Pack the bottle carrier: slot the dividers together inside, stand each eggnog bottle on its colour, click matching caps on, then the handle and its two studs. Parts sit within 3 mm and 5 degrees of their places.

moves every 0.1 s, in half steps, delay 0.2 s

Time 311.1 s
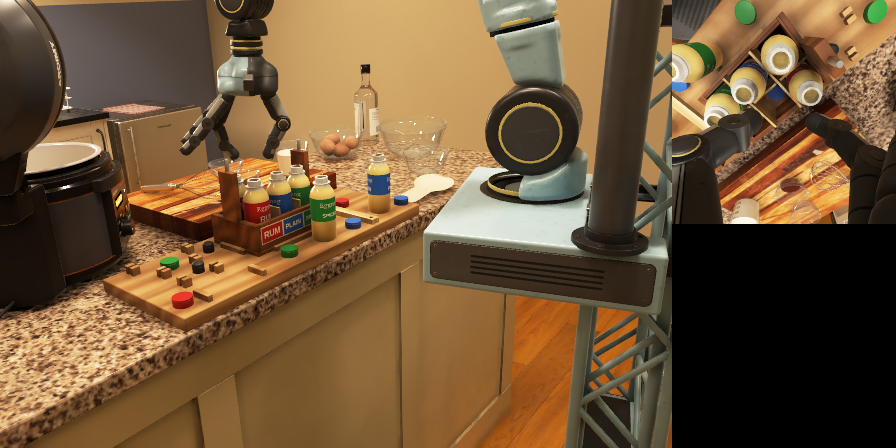C520 R458564539495600500401495489044t500465676i530619662m500533678r470625657e547428498

R605498553i500503497
R605500553i500503497
R603502551i500504496
R605502553
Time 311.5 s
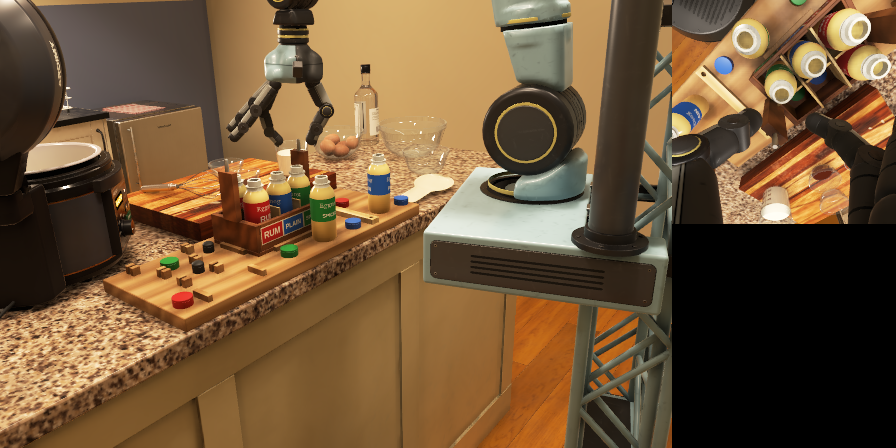C520 R479561550495600500401495489044t500465676i530617664m500533678r470625657e560425496

R605502553i500506495
R605504553
R601512553
R593520549i500505496
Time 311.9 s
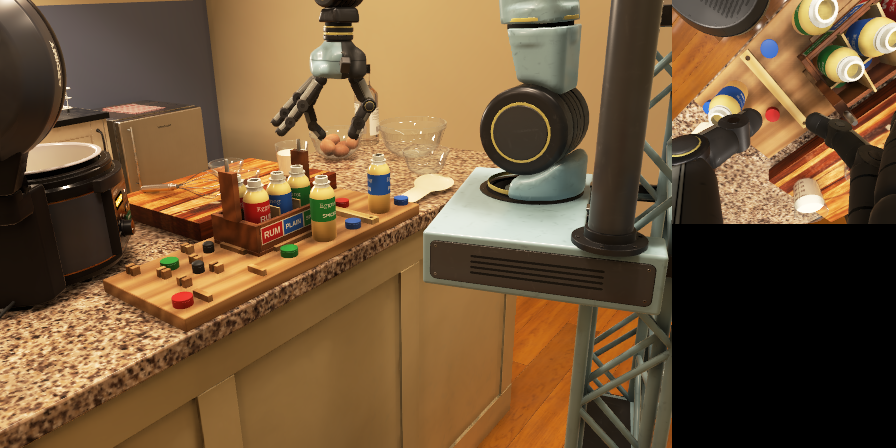C520 R501562561495600499401494489044t500465676i530616665m500533678r470625657e568424493

R564536533i500505496
R530548515i500505496
R506536503i500505496
R500514502
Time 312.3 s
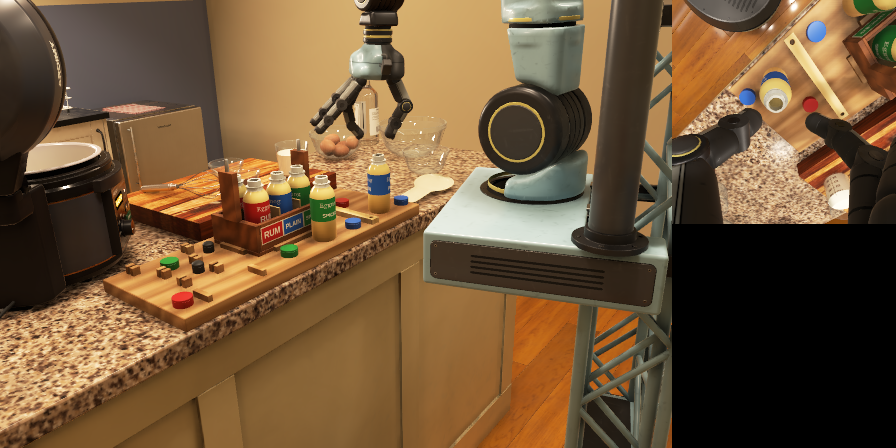C520 R519566570494600499401494490044t500465676i530620661m500533678r470625657e570424494

hold
hold
R496518499i500502498
R496536497
